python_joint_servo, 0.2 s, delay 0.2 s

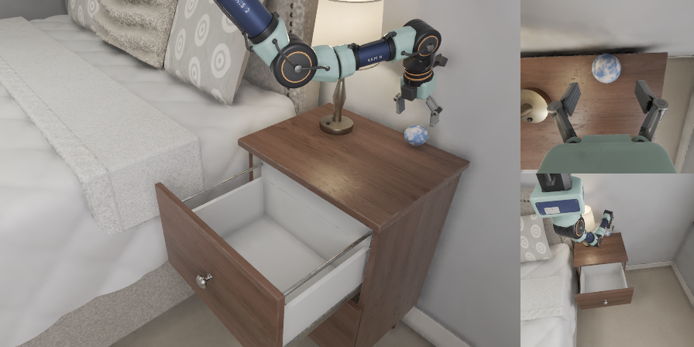R joints 27 33 69 9 -84 -26, 549 -236 834, 34 0 -94, 0 -100 0, 88. Torso joints 267. Base. Camera -398 -702 1309, 53 63 -56, 76 -65 0
arm.servo_j([0.466, 0.568, 1.200, 0.156, -1.461, -0.457])
arm.gripper.move(0.088)
torso.move(0.267)
base.move(0.000, 0.000, 0.000)

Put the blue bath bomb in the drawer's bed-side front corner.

arm.servo_j([0.456, 0.598, 1.053, 0.156, -1.342, -0.465])
arm.gripper.move(0.084)
